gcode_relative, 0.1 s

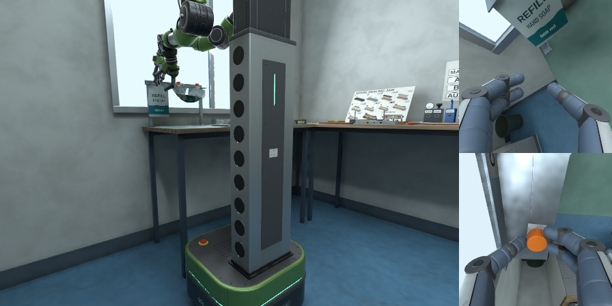R 661 132 1110, -3 17 -98, -99 -17 0, 21, tips 0 -19 145, 12 19 146, -12 19 146. L 465 183 1046, 73 15 -66, -39 -70 -59, 32, tips 0 25 146, 12 -24 147, -12 -24 147. Base. Camera -779 665 864, 79 -59 -15, -60 -80 -1

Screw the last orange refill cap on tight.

T1 G91 G1 X-0.5 Y0.7 Z-0.3 A-0.3 B-0.3 C-8.9 S4.1
T1 M100 (thumb) 0.0 7.1 -1.5
T1 M100 (index) 0.0 -5.0 -1.2
T1 M100 (middle) 0.0 -4.8 -1.2
T2 G91 G1 X0.0 Y0.0 Z0.0 A0.0 B0.0 C0.0 S31.3
